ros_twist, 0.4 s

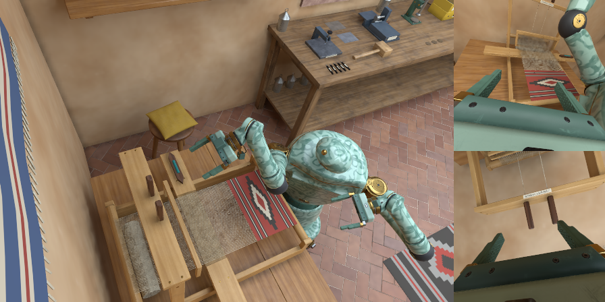R 550 -494 627, 63 -63 -45, 71 71 0, 110. L 413 70 409, 42 -83 -38, -88 -47 4, 110. Camera 1123 -295 1537, -58 -11 -81, -34 93 11

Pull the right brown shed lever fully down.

right_twist: {linear: {x: 0.024, y: -0.031, z: 0.000}, angular: {x: 0.00, y: 0.00, z: 0.00}}
right_gripper: {position: 0.099}
left_twist: {linear: {x: 0.003, y: 0.000, z: 0.000}, angular: {x: 0.00, y: 0.00, z: 0.00}}
left_gripper: {position: 0.110}
